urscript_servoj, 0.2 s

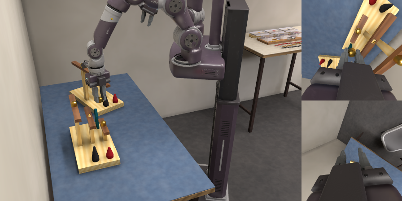R joints 35 -4 25 118 0 21 75, 353 -397 364, 28 -20 -94, -89 31 -33, 40. L joints 22 26 33 90 0 31 112, 422 337 213, 0 -1 -100, 71 71 -1, 24. Torso joints 816. Base. Camera -8 1460 845, 16 -86 -48, -98 -17 -1
servoj([0.6187, -0.0708, 0.4280, 2.0617, -0.0030, 0.3724, 1.3099]) # right
rq_move(146) # right
servoj([0.3916, 0.4585, 0.5781, 1.5749, 0.0080, 0.5336, 1.9595]) # left
rq_move(191) # left
set_torso([0.816])
set_base([0.000, 0.000, 0.0000])

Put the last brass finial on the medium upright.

servoj([0.6179, -0.0699, 0.4281, 2.0608, -0.0050, 0.3723, 1.3125]) # right
servoj([0.4492, 0.4772, 0.5542, 1.5413, 0.0086, 0.5726, 2.1458]) # left
rq_move(218) # left
set_base([0.000, 0.000, -0.0002])
